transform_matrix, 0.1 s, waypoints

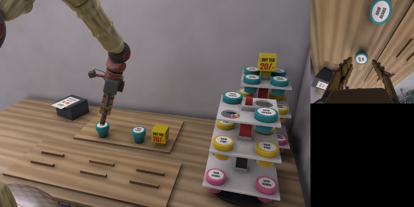R 638 148 112, -11 30 -95, -87 -49 -6, 68. Base. Camera -122 -487 618, 80 42 -43, 45 -89 -4
matrix: 0.479 -0.871 -0.106 0.638 -0.819 -0.487 0.302 0.148 -0.315 -0.058 -0.947 0.112; gripper: 0.068
base: 0.000 0.000 0.000

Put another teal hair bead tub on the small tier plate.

matrix: 0.658 -0.752 -0.044 0.636 -0.746 -0.659 0.098 0.158 -0.102 -0.031 -0.994 0.113
base: 0.000 0.001 0.000
